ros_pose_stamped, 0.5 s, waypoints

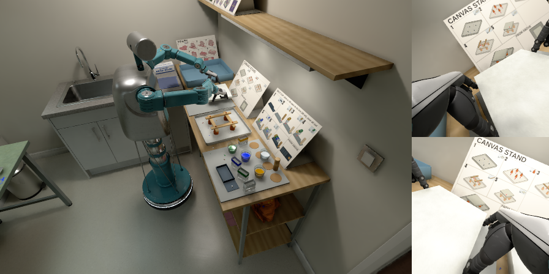R 578 97 955, 2 33 -94, 100 -9 0, 72, tips 12 -12 123, 15 106 123, 6 43 74. L 592 306 971, -1 -20 -98, -100 6 0, 72, tips 13 12 123, 15 -106 124, 6 -43 74. Base. Camera 116 -1264 1832, 17 73 -66, 96 -28 -6
right_pose: {position: {x: 0.5775, y: 0.0969, z: 0.9552}, orientation: {x: -0.727, y: -0.666, z: -0.121, w: 0.114}}
right_gripper: {position: 0.0718}
right_thumb: {thumb_x: 0.0121, thumb_y: -0.0121, thumb_z: 0.1228}
right_index: {index_x: 0.0148, index_y: 0.1062, index_z: 0.1233}
right_middle: {middle_x: 0.0059, middle_y: 0.0433, middle_z: 0.0742}
left_pose: {position: {x: 0.5917, y: 0.3057, z: 0.9709}, orientation: {x: 0.684, y: -0.723, z: 0.069, w: 0.071}}
left_gripper: {position: 0.0718}
left_thumb: {thumb_x: 0.0132, thumb_y: 0.0120, thumb_z: 0.1226}
left_index: {index_x: 0.0152, index_y: -0.1061, index_z: 0.1235}
left_middle: {middle_x: 0.0063, middle_y: -0.0434, middle_z: 0.0742}
base: {forward: 0.0000, left: 0.0000, turn_left: 0.000}

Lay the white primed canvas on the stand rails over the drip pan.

right_pose: {position: {x: 0.5676, y: 0.0666, z: 1.0015}, orientation: {x: -0.724, y: -0.669, z: -0.123, w: 0.117}}
right_gripper: {position: 0.0697}
right_thumb: {thumb_x: 0.0278, thumb_y: -0.0106, thumb_z: 0.1236}
right_index: {index_x: 0.0180, index_y: 0.1065, index_z: 0.1235}
right_middle: {middle_x: 0.0059, middle_y: 0.0433, middle_z: 0.0741}
left_pose: {position: {x: 0.5809, y: 0.2627, z: 1.0133}, orientation: {x: 0.686, y: -0.720, z: 0.075, w: 0.077}}
left_gripper: {position: 0.0712}
left_thumb: {thumb_x: 0.0272, thumb_y: 0.0120, thumb_z: 0.1227}
left_index: {index_x: 0.0191, index_y: -0.1052, index_z: 0.1245}
left_middle: {middle_x: 0.0063, middle_y: -0.0439, middle_z: 0.0736}
base: {forward: 0.0000, left: -0.0001, turn_left: 0.000}
